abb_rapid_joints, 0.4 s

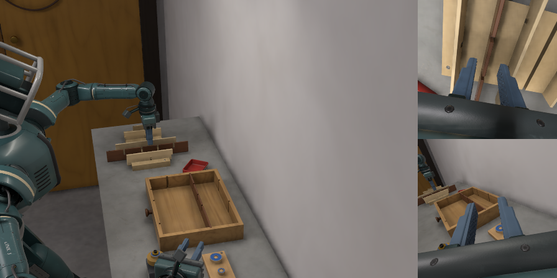R joints 59 71 -66 75 -4 63 -99, 542 -334 208, 42 91 0, 91 -42 0, 30. L joints 69 77 -67 92 86 -93 22, 430 475 88, 1 0 -100, -14 99 0, 30. Torso joints 369. Base. Camera 477 -1400 1096, 9 87 -48, 99 -11 -1
T_ROB_R: MoveAbsJ [59.1,70.8,-65.8,74.8,-4.0,62.9,-98.7], vmax, fine, tool0;
T_ROB_R: g_MoveTo 29.7;
T_ROB_L: MoveAbsJ [69.3,77.4,-66.8,92.3,85.6,-92.8,22.0], vmax, fine, tool0;
T_ROB_L: g_MoveTo 30.2;
Set_torso [369.0];
Set_base [0.0,0.0,0.0];

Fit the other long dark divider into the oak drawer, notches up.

T_ROB_L: MoveAbsJ [66.8,77.2,-67.8,92.4,84.7,-90.1,22.4], vmax, fine, tool0;
Set_base [-0.1,0.0,0.0];
